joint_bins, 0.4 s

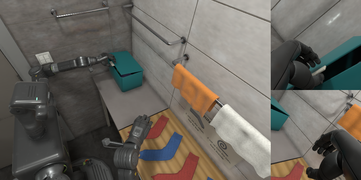R joints 61 48 -21 132 67 -70 23, 454 -120 1084, 42 38 -83, 62 55 56, 41, tips 14 19 124, 21 75 125, 4 75 125, -12 75 121, -28 77 109. L joints 136 98 -120 114 46 -26 42, 527 466 1044, 69 0 -72, -72 0 -69, 22, tips 15 -28 124, 21 -65 126, 4 -65 125, -13 -66 122, -27 -67 109. Torso joints 215. Base. Camera 258 -457 1755, 31 61 -73, 90 -44 0

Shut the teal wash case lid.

128 128 128 128 128 128 128 109 128 128 128 128 128 128 128 128 128 128 128 128 128 128 128 128 131 119 129 107 136 145 63 128 128 129 128 127 128 128 128 128 128 127 128 128 127 128 128 128 128 128
